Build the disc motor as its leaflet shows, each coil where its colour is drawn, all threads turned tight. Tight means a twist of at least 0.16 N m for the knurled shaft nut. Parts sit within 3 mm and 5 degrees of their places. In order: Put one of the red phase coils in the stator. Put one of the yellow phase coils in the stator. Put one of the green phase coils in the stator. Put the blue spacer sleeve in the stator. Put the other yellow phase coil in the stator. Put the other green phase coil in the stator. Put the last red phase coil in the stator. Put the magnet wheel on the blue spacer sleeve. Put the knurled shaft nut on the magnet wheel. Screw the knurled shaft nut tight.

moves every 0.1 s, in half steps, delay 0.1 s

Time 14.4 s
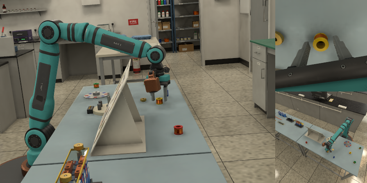C513 R519616689500600500592500461055

hold
R499500501
R499498501500500500460
R499498501500500500460
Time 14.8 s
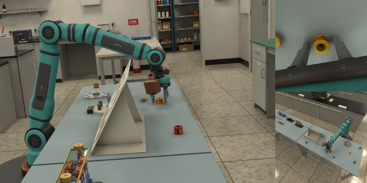C513 R519617689500600500592500461047

R499496501500500500460
R499496501499500499490
R499496501499500499490
R499496501500500500490
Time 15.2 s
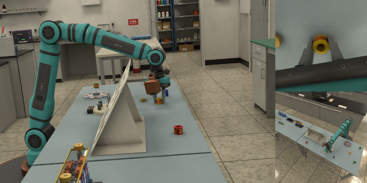C513 R519617689500600500592500461034

R499496501500500500500
hold
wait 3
R497478500
R496456501
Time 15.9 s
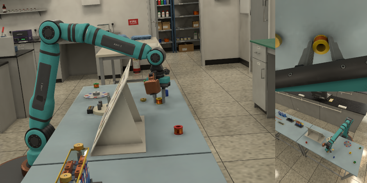C513 R519617689500600500592500461034

R490424501500502500500
R480400503
R463384502500504500500
R446376499
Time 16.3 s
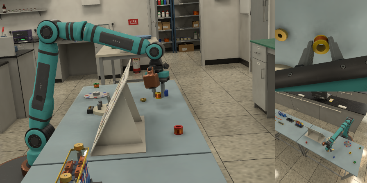C513 R518608689500600500592500460034

R425380498
R410390493500502500500
R394408489500504500500
R383422480
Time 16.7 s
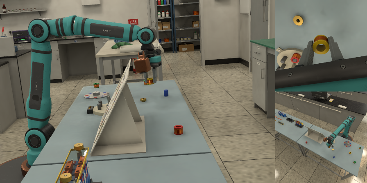C513 R505586688500600500591500459034

R376442467500504500500
R375458457
R374482444499504501500
R376498436
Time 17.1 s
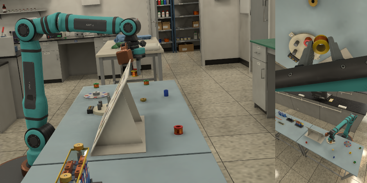C513 R486577683501600500590499457034

R384522426499504501500
R394540422
R409564421499504501500
R422582425
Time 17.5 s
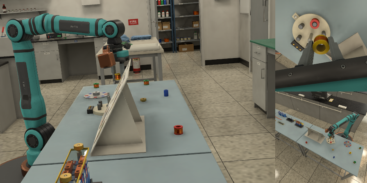C513 R467581671501600500589500455034

R441596440499504501500
R458600457
R475586474
R487566487
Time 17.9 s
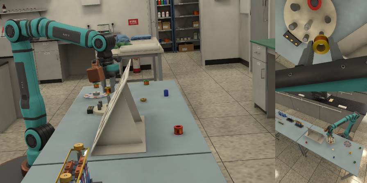C513 R458597661500600500589500454034

R494538494
hold
hold
hold
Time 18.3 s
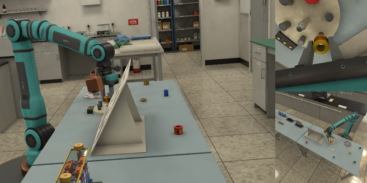C513 R457603660500600500589500454034

hold
R499506501
R497514503
R497520503
R499524501
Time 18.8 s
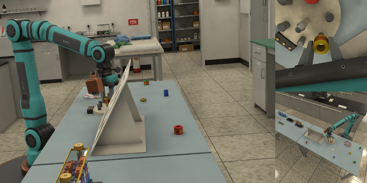C513 R457606660500600500589500454034

R499528501
R499534501
R499532501
R499526501
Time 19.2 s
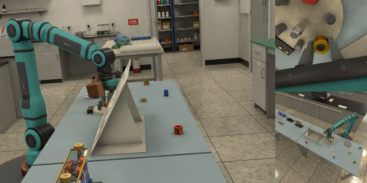C513 R457611660500600500589500454034

R499514501
R499506501
hold
hold
R499500501500502500510
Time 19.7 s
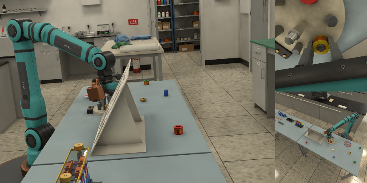C513 R457613660500600500589500454034

hold
hold
hold
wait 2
R496478501
